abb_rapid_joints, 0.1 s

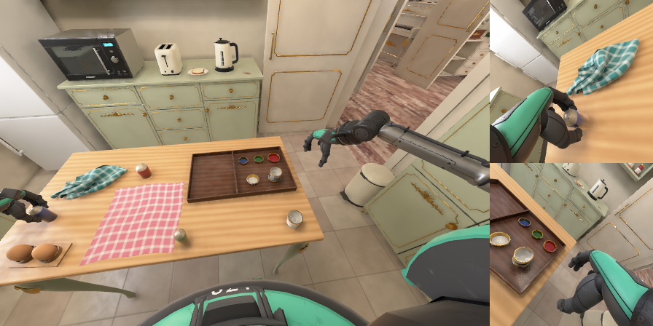R joints 23 73 -30 112 58 -55 25, 476 -324 143, 0 0 -100, 99 17 0, 68, tips 15 5 125, 24 88 125, 7 88 125, -10 40 65, -22 39 60. L joints 42 85 -70 71 88 -25 12, 433 639 46, 0 -1 -100, -93 -37 0, 32, tips 15 -20 124, 24 -67 125, 6 -65 125, -10 -40 66, -21 -39 60. Torso joints 368. Base. Head -8 46. Camera 90 -11 566, 67 -10 -74, -14 -99 0
T_ROB_R: MoveAbsJ [23.0,72.9,-29.6,112.3,58.4,-55.3,24.8], vmax, fine, tool0;
T_ROB_R: g_MoveTo 67.7;
T_ROB_R: Set_thumb [15.0,5.3,124.8];
T_ROB_R: Set_index [23.8,88.0,125.4];
T_ROB_R: Set_middle [6.7,88.0,125.2];
T_ROB_R: Set_ring [-9.7,39.7,65.4];
T_ROB_R: Set_little [-21.7,39.1,59.5];
T_ROB_L: MoveAbsJ [42.4,84.6,-70.4,71.1,88.4,-24.6,11.8], vmax, fine, tool0;
T_ROB_L: g_MoveTo 31.7;
T_ROB_L: Set_thumb [15.1,-19.6,124.0];
T_ROB_L: Set_index [23.7,-67.4,125.3];
T_ROB_L: Set_middle [6.0,-65.1,125.2];
T_ROB_L: Set_ring [-10.0,-40.4,66.1];
T_ROB_L: Set_little [-21.4,-38.9,59.6];
Set_torso [368.4];
Set_base [0.0,0.0,0.0];
Set_head [-8.0,46.1];

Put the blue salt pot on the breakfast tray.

T_ROB_R: g_MoveTo 67.3;
T_ROB_R: Set_thumb [15.0,5.4,124.8];
T_ROB_R: Set_index [23.8,88.1,125.4];
T_ROB_R: Set_middle [6.7,87.3,125.2];
T_ROB_R: Set_ring [-9.7,39.8,65.1];
T_ROB_R: Set_little [-21.4,39.4,59.4];
T_ROB_L: g_MoveTo 27.5;
T_ROB_L: Set_thumb [15.3,-19.4,123.8];
T_ROB_L: Set_index [23.7,-62.4,125.3];
T_ROB_L: Set_middle [6.0,-60.1,125.2];
T_ROB_L: Set_ring [-10.0,-40.4,66.0];
T_ROB_L: Set_little [-20.5,-38.9,59.8];
